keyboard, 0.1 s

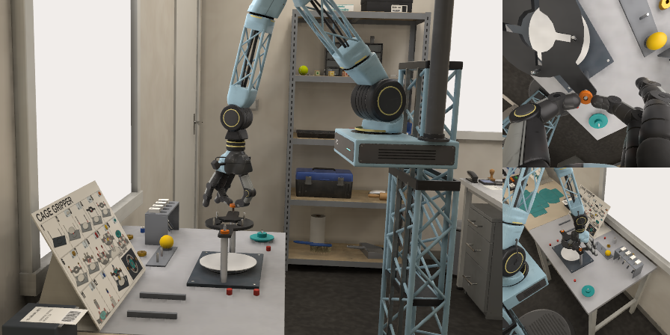R -44 403 1798, -1 100 -1, -73 0 68, 16, tips 0 -22 158, 30 95 176, 0 18 160, -30 103 173. Base. Camera 574, 0 15 99, 100 -3 0

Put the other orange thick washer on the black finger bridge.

> f7 x15
